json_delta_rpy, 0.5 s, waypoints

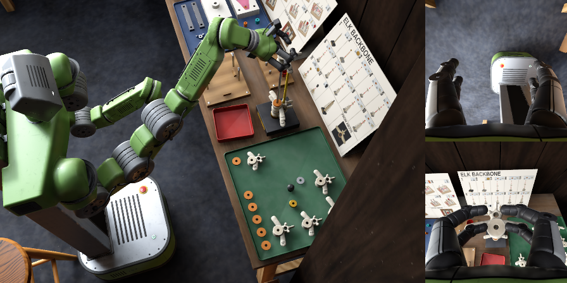R 785 -7 1217, 79 0 -61, 0 -100 0, 18, tips 18 -20 129, 18 14 128, -18 23 130, -18 -23 130. L 342 185 715, 0 0 -100, 0 -100 0, 126, tips 18 74 147, 18 -74 147, -18 -74 147, -18 74 147. Base. Camera 401 -746 2196, 7 47 -88, 96 -28 -7

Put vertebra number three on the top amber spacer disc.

{"right": {"position": {"x": 3.7, "y": 8.2, "z": -177.5}, "rotation": {"roll": 0.0, "pitch": -0.2, "yaw": 0.5}, "grip": 0.15, "thumb": {"thumb_x": 0.0, "thumb_y": -0.4, "thumb_z": 0.1}, "index": {"index_x": 0.0, "index_y": 0.4, "index_z": -0.2}, "middle": {"middle_x": 0.0, "middle_y": -6.5, "middle_z": -2.3}, "ring": {"ring_x": 0.0, "ring_y": 6.7, "ring_z": -2.5}}, "left": {"position": {"x": 0.0, "y": -0.4, "z": 0.1}}, "base": {"forward": 0.0, "left": 0.1, "turn_left": 0.0}}
